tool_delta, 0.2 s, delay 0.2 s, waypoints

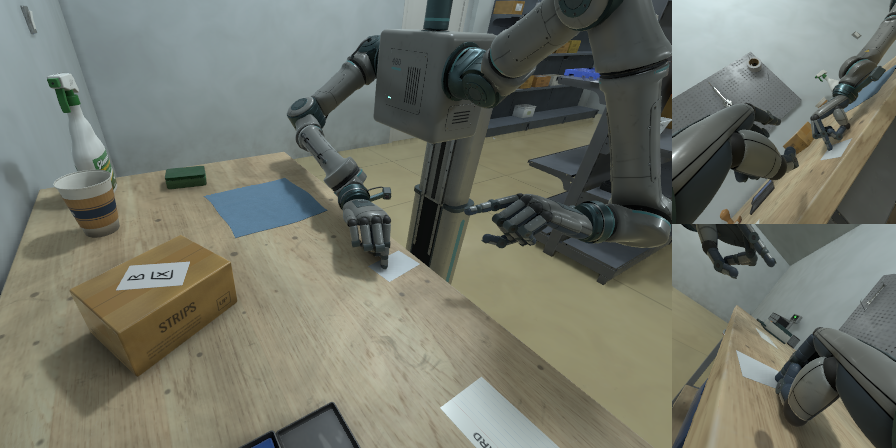R 95 377 483, 17 77 -62, 18 -64 -75, 0, tips 21 45 80, 18 50 119, 6 36 87, -9 31 78, -19 32 71. L 260 302 453, -75 65 -10, 66 75 -8, 10, tips 23 -49 117, 22 -112 116, 6 -36 87, -9 -31 78, -20 -32 71. Camera 383, 2 52 85, 100 -3 0

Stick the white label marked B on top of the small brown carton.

R480503505501500501500t500500500i500498499m500500501r500500500l500500500 L500500500500500500501t499500500i500500500r500500500l500500501
